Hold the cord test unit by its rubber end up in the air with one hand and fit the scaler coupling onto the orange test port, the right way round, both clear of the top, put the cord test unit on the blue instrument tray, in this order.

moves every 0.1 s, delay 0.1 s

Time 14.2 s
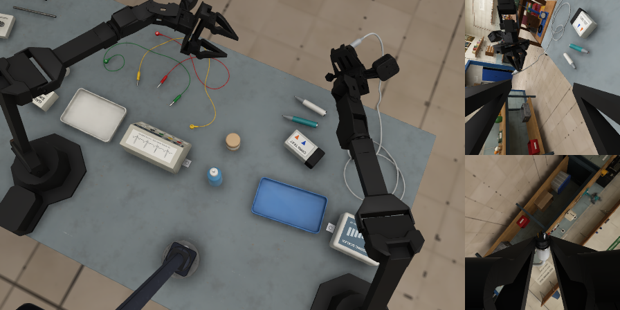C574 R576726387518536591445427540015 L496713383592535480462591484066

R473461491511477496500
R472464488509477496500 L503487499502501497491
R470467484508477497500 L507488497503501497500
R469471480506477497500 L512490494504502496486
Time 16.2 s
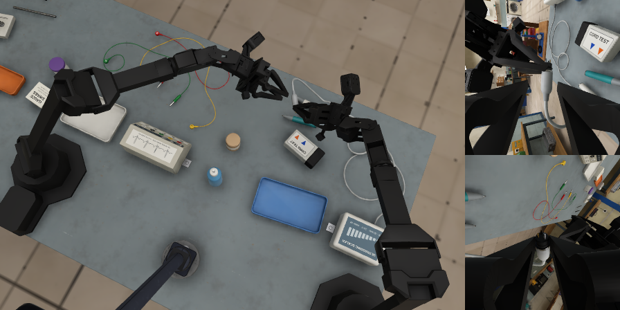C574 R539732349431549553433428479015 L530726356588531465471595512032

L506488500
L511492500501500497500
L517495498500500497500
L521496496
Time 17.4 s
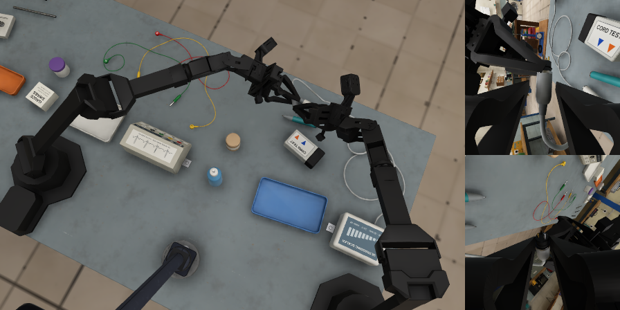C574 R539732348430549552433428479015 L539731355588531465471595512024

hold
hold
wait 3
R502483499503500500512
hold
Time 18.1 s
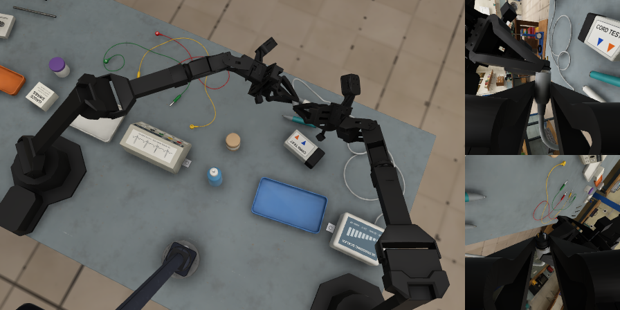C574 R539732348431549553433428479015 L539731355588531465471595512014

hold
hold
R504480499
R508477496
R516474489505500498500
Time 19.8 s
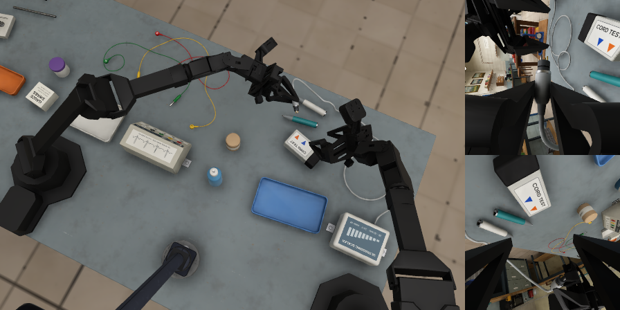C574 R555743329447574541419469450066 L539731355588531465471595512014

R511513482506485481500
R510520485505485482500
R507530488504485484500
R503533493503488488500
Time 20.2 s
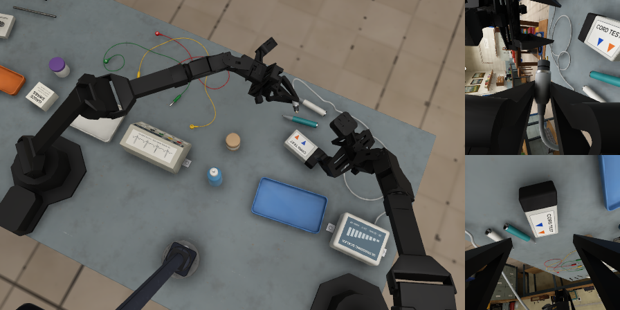C574 R559749324455581537423486438066 L539731355588531465471595512014

R499532497501493493500
R496522500
hold
hold
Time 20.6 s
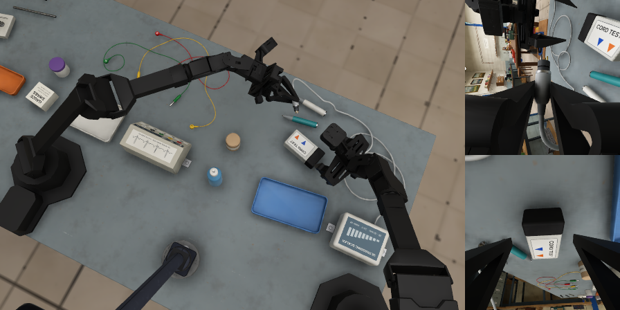C574 R560761321462586534430497429066 L539731355588531465471595512014

R497499502501500500500
hold
hold
R497502501
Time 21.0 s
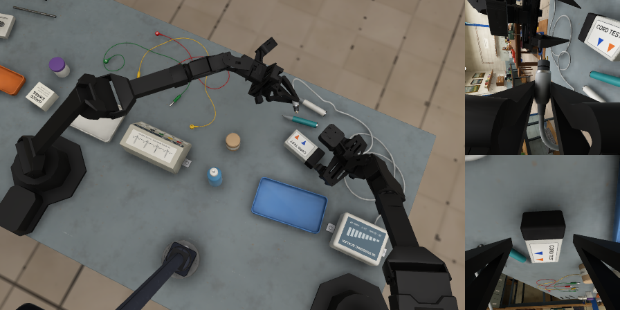C574 R560762322462586534430497429066 L539731355588531465471595512014

R496507502501501500500
R494514503
R492519505
R491518509
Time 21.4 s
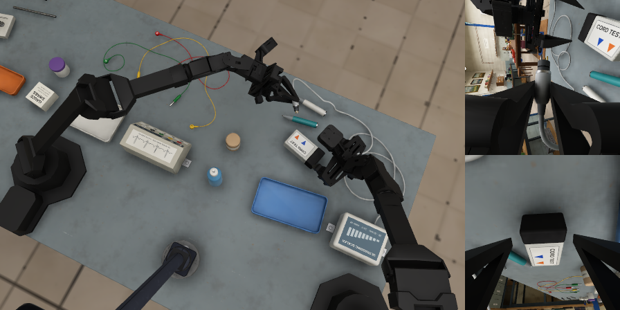C574 R560764322462586534429497429066 L539731355588531465471595512014

R491515512502500500500
R492511512
R492506513
R494501512
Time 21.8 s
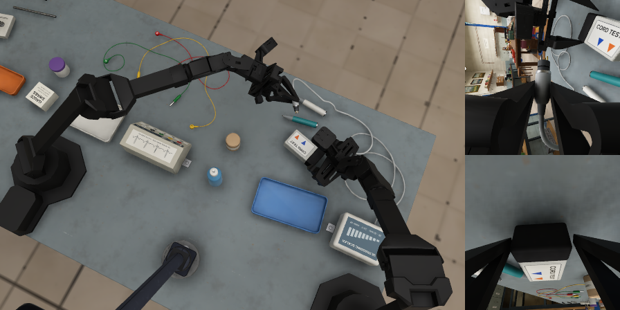C574 R557772323463587533429496430066 L539731355588531465471595512014

hold
R497494508503500500500
R498493507503500500460
R498492507503500500460
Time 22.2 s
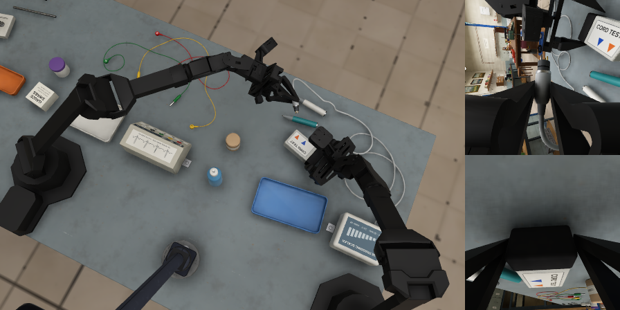C574 R557774324463587533429497430066 L539731355588531465471595512014

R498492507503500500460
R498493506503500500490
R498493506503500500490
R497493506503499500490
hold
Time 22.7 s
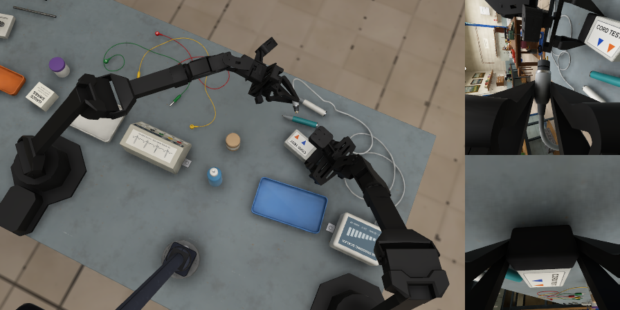C574 R557774325463586534429497430057 L539731355588531465471595512014

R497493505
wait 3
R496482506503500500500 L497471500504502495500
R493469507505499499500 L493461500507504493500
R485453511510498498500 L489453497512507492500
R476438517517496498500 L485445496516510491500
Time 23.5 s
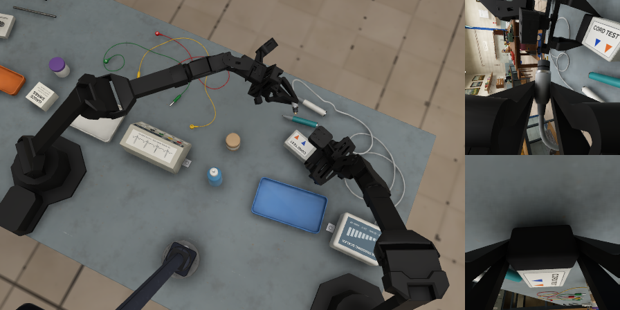C574 R556773324464587533429497430057 L538731354587532463471595515014

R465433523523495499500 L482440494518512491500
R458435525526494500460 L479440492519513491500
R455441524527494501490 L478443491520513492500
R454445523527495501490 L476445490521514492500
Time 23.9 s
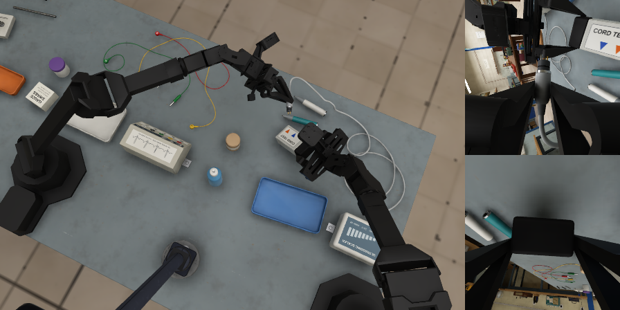C574 R546758329463580547433512427060 L534724351583536457477591534014

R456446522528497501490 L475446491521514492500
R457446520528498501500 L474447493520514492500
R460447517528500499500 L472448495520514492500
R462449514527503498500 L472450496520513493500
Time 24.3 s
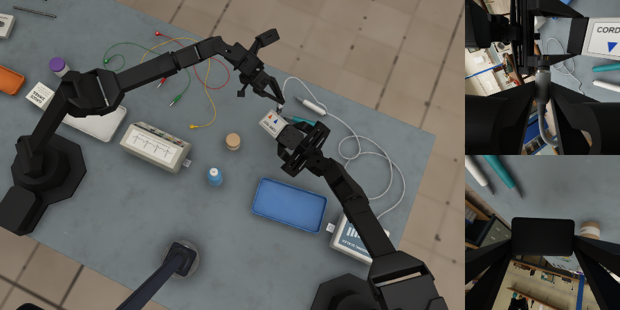C574 R533747335460566564437531429059 L527718348576544451487583554014

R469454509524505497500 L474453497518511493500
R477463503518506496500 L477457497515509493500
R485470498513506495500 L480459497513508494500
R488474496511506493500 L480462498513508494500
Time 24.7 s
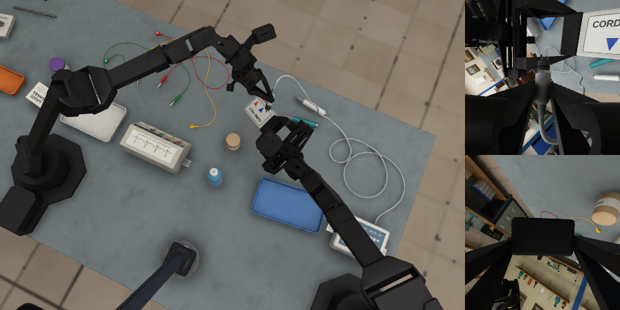C574 R523739337466552578437549440059 L520713346570551450496573568014

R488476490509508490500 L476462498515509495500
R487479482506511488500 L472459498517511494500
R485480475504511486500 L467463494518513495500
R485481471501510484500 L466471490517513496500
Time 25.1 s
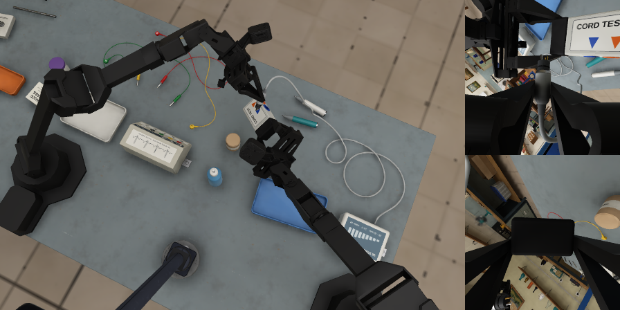C574 R520737334481551584442563448059 L514710345564558449504563577014

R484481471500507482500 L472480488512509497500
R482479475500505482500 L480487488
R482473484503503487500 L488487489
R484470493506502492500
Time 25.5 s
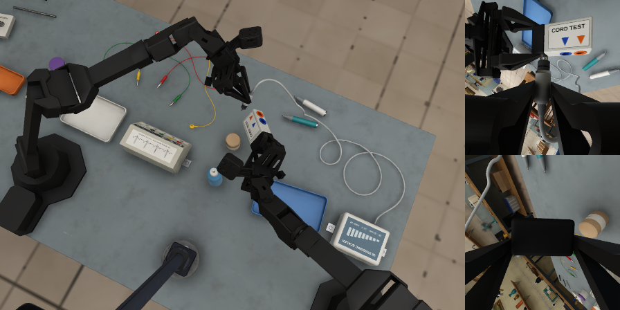C574 R516738325497555583452573450059 L507709344559564450511555583014

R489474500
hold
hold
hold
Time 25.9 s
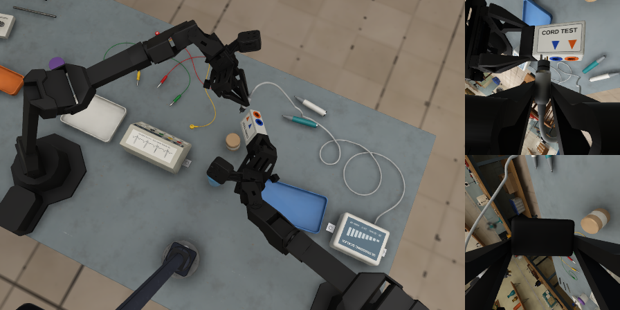C574 R513733322504553585457577453059 L506711343558564450511554583014

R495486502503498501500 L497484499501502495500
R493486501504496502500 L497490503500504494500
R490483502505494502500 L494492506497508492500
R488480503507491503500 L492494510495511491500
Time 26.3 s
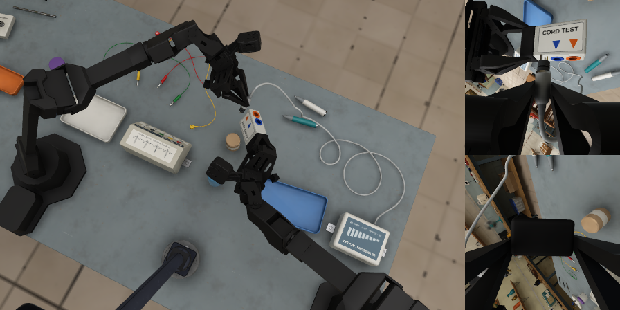C574 R512733323502553585458578453059 L506711342558563449515554583014

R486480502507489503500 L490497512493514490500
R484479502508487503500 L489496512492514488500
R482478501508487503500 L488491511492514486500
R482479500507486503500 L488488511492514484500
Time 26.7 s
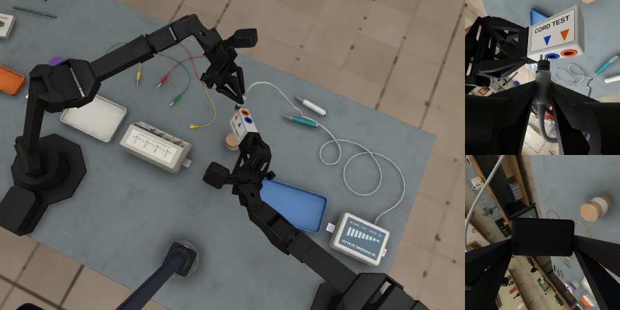C574 R507732323491549587463579452059 L503713345555554436532557575014

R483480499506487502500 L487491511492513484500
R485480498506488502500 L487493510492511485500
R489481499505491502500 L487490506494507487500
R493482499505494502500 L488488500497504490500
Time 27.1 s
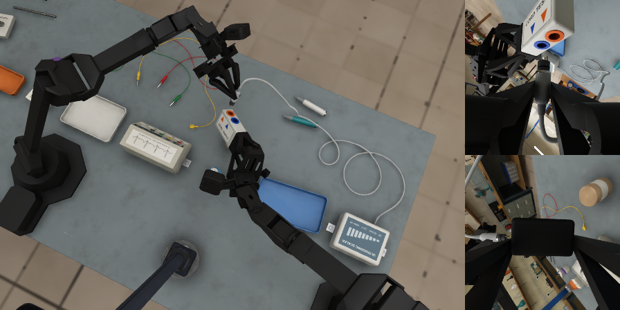C574 R502731323480546586470581450059 L500713348552541425549557566014

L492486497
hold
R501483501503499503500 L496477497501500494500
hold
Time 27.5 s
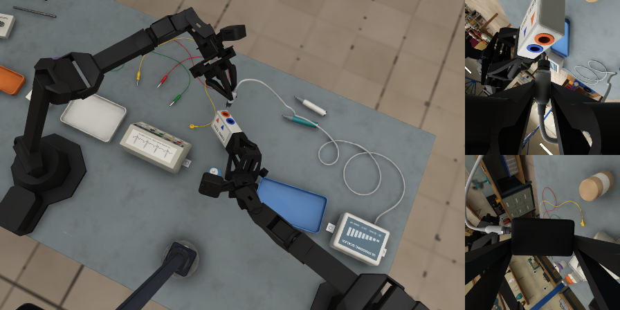C574 R500731322476545586473582449059 L497715349551536422554558562014

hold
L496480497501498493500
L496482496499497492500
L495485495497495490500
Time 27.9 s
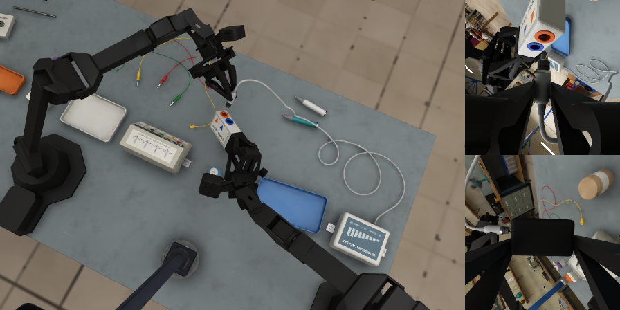C574 R499731322474545585473582449059 L497715348552534422554557562014

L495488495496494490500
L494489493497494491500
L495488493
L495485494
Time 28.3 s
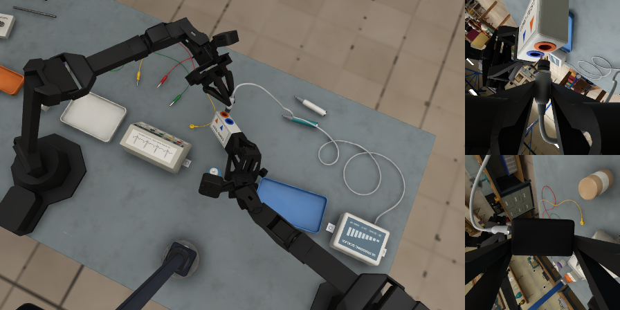C574 R499731322474545585473582449059 L496718347558528423554557561014

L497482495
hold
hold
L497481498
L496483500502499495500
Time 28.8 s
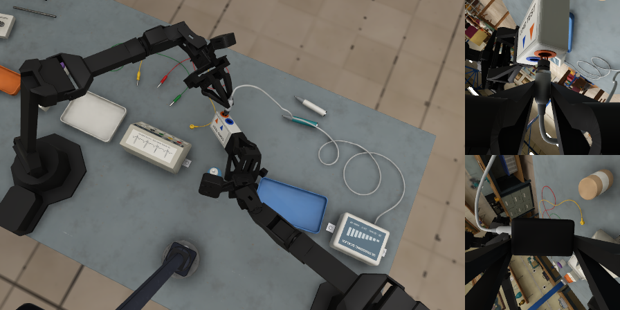C574 R499731322474545585473582449059 L496719346559527424554557562014

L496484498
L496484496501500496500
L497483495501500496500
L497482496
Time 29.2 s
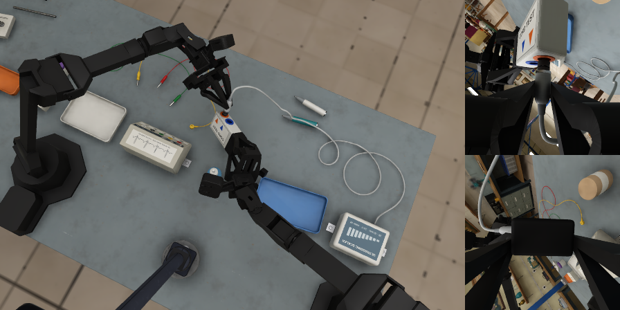C574 R499731322474545585473582449059 L495720346559527424553557562014

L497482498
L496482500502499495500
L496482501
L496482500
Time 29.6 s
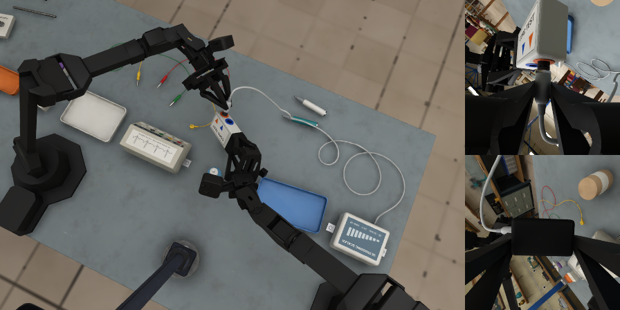C574 R499731322474545585473582449059 L495721346559527424553558562014

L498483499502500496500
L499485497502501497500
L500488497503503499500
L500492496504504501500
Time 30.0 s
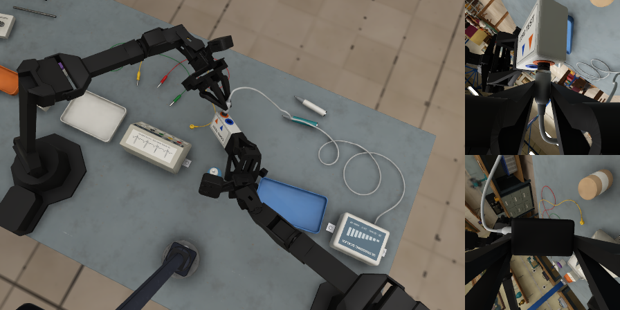C574 R499731322474545585473582449059 L495721346559527424553557562014

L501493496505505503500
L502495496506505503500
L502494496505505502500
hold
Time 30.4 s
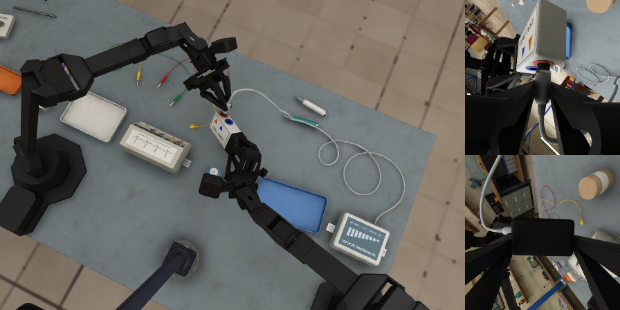C574 R499731322474545585473582449059 L495722345555533423554557562014

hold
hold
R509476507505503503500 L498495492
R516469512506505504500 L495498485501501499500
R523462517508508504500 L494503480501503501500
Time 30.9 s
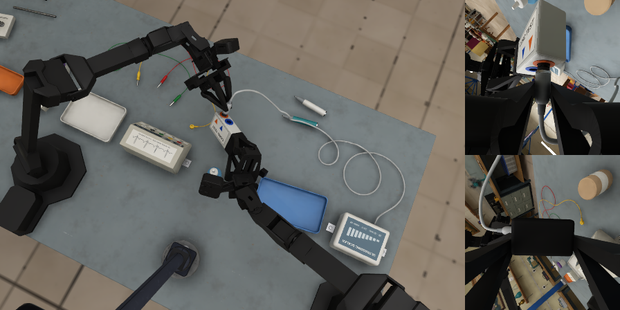C574 R499731322474545585473582449059 L495722344553534422554557562014

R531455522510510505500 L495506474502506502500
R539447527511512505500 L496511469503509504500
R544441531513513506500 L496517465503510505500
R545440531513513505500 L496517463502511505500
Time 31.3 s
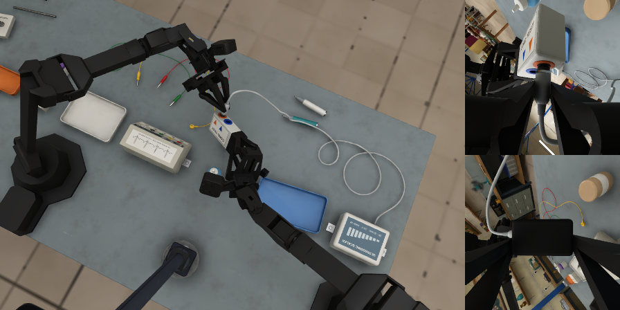C574 R500731322476545586472581449058 L494723345554534423552558563014

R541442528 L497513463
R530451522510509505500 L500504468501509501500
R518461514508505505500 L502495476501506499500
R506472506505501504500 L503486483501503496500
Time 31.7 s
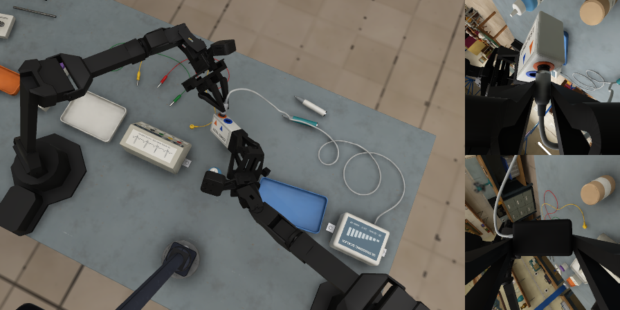C574 R501731323477545586472582450059 L493724345554536424551558563014

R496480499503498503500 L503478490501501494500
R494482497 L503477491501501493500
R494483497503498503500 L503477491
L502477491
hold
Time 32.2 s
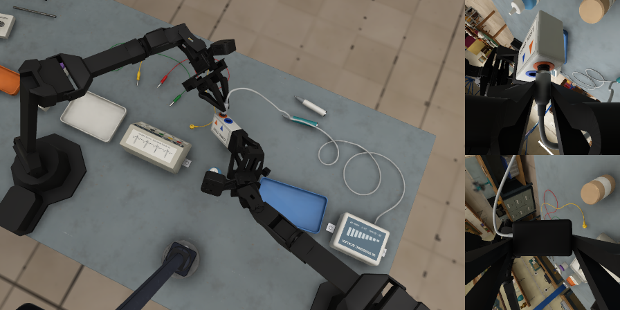C574 R501730323477545586472582450058 L493724345554535424552557564014

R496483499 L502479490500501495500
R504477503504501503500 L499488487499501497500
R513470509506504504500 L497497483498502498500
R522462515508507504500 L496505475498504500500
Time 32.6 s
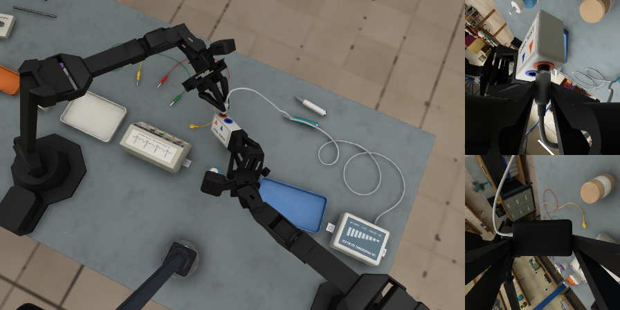C574 R501730323476545586472582450058 L493724345555534424551558563014

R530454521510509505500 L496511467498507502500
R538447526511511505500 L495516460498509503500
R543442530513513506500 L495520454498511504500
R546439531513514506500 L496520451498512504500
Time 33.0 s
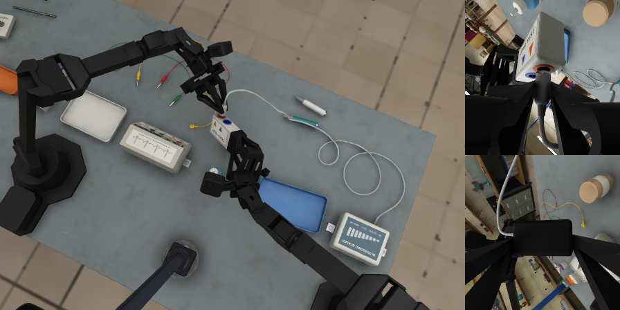C574 R501731322476545586472581449059 L492726345557531424551560562014

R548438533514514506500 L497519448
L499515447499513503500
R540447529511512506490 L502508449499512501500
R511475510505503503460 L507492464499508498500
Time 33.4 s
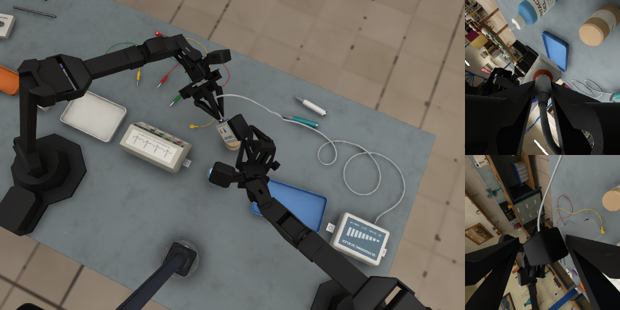C574 R508724327482540590467584456050 L490732343554533423549563561016

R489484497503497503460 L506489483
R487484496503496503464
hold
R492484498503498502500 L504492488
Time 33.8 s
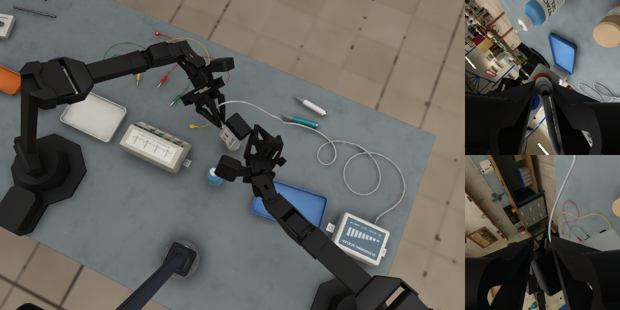C574 R512722329485539591465584459014 L491732338551531420551563558015

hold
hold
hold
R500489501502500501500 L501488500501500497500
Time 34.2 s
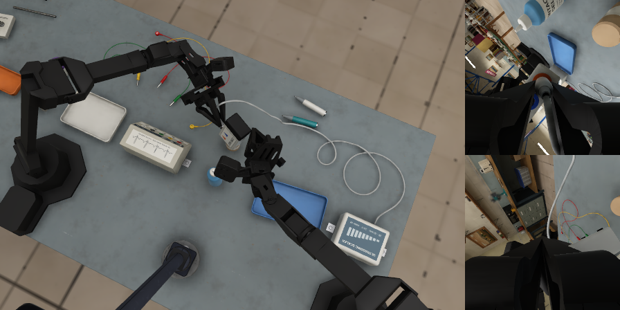C574 R511722329485539591464584458000 L491732338551531420551563558015

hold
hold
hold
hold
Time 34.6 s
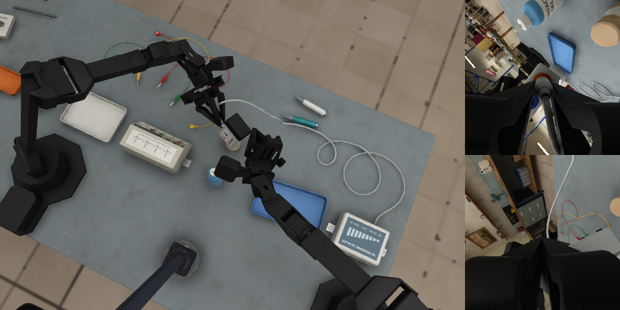C574 R512722329485539591464583458000 L491732339551531420551563558015

hold
hold
hold
R499488501
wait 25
R501486494
R505484487503499501513
R512478479502499498500
R518471475502499494526
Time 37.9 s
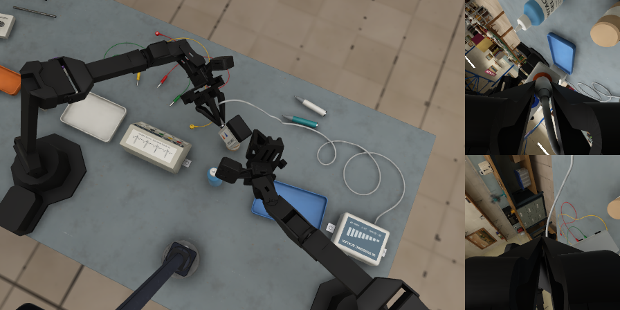C574 R513723327485540591465584458005 L491732339551532420551563558015

R522466479500500489500
R524464485498500486521
R521465489496498485500
R516464492495496486518 L502488498
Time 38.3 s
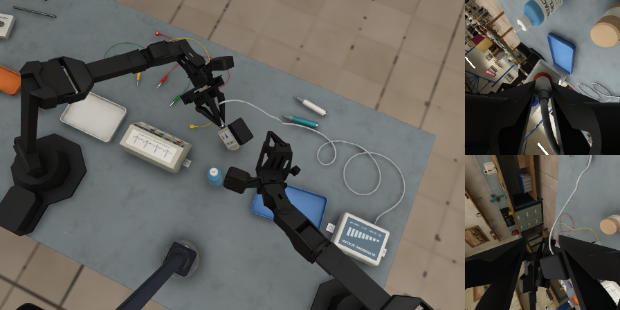C574 R520717321491544589481587455039 L491732339551532420551563558014

R512466493494493487500 L504489498500500499500
R508469493493491487518 L507490497500499501500
R503473495492489488500 L512488497500498504500
R500476497492489488500 L516484496501497506500
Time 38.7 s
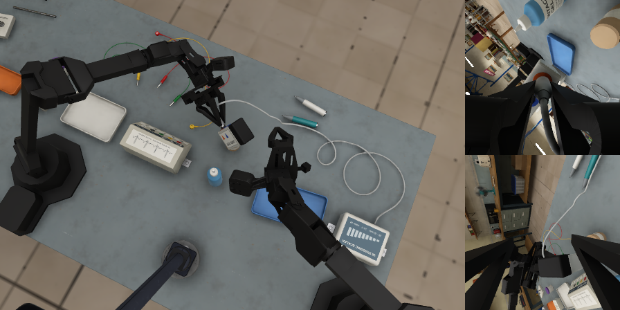C574 R523712319493555584504584446066 L491732339551533420549565558014

R499476499493488488500 L518481495501496507500
R498477500493488488500 L519478495501495508500
R498479503493487487500 L519477495500495508500
R500480505494488486500 L520476495500494508500
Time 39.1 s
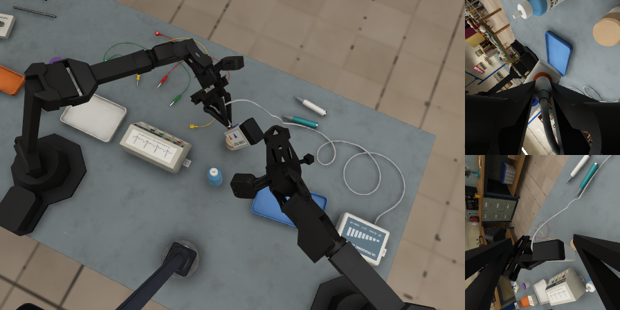C574 R522708317491563577524576440066 L495731338551538422539570560014

R501480508494489486500 L519475495500493507500
R503481510494489485500 L519474495500493507500
R503482511494489485500 L519473494500492506500
R505483512494489485500 L519473494500492506500
